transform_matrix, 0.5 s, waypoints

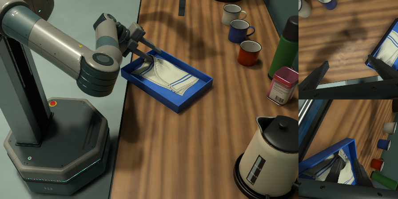R 563 -42 856, 67 30 -68, 62 28 73, 37. L 665 128 996, 0 0 -100, 0 -100 0, 128. Camera 633 -1077 1624, -6 71 -70, 100 8 0
right matrix: -0.410 0.623 0.666 0.563 0.912 0.278 0.301 -0.042 0.002 0.731 -0.682 0.856; gripper: 0.037
left matrix: 1.000 0.002 -0.002 0.665 0.002 -1.000 0.001 0.128 -0.002 -0.001 -1.000 0.996; gripper: 0.128

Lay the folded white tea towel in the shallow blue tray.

right matrix: -0.408 0.623 0.667 0.552 0.913 0.278 0.300 -0.041 0.001 0.731 -0.682 0.848; gripper: 0.014
left matrix: 1.000 0.002 -0.002 0.665 0.002 -1.000 0.000 0.128 -0.002 0.000 -1.000 0.996
